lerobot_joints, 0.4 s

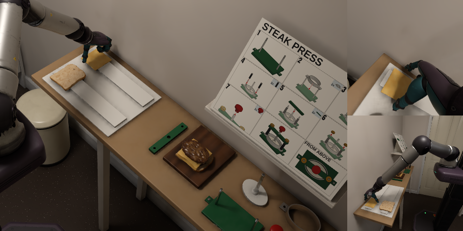R joints -46 81 -27 65 5 8 42, 655 306 893, 0 0 -100, 100 2 0, 96, tips 15 -12 123, 24 105 125, 7 106 126, -10 40 66, -22 39 59. Torso joints 882. Camera -261 -791 2327, 50 37 -78, 69 -72 11
{"j1.pos": -46.1, "j2.pos": 80.6, "j3.pos": -27.5, "j4.pos": 64.6, "j5.pos": 4.6, "j6.pos": 8.4, "j7.pos": 42.5, "grip.pos": 100, "thumb_x.pos": 14.8, "thumb_y.pos": -11.9, "thumb_z.pos": 123.0, "index_x.pos": 23.9, "index_y.pos": 105.1, "index_z.pos": 124.5, "middle_x.pos": 6.7, "middle_y.pos": 106.0, "middle_z.pos": 125.8, "ring_x.pos": -10.1, "ring_y.pos": 39.9, "ring_z.pos": 65.6, "little_x.pos": -21.6, "little_y.pos": 39.0, "little_z.pos": 59.0, "t1.pos": 882.2}

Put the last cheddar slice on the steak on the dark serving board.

{"j1.pos": -46.0, "j2.pos": 80.9, "j3.pos": -27.3, "j4.pos": 64.5, "j5.pos": 4.7, "j6.pos": 8.0, "j7.pos": 42.6, "grip.pos": 100, "thumb_x.pos": 14.8, "thumb_y.pos": -12.1, "thumb_z.pos": 123.5, "index_x.pos": 23.9, "index_y.pos": 106.0, "index_z.pos": 124.5, "middle_x.pos": 6.7, "middle_y.pos": 106.2, "middle_z.pos": 125.7, "ring_x.pos": -10.2, "ring_y.pos": 39.8, "ring_z.pos": 65.6, "little_x.pos": -21.3, "little_y.pos": 39.0, "little_z.pos": 59.0, "t1.pos": 882.2}
